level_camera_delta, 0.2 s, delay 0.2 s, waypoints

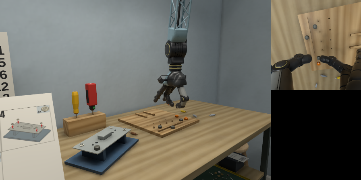R 190 245 938, 0 100 -1, -48 1 88, 22, tips 0 -24 158, 30 125 157, 0 21 160, -30 124 157. Camera 349, 0 17 99, 100 2 0

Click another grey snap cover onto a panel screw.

R541540545501501500499t500500500i500500500m500500500r500499501
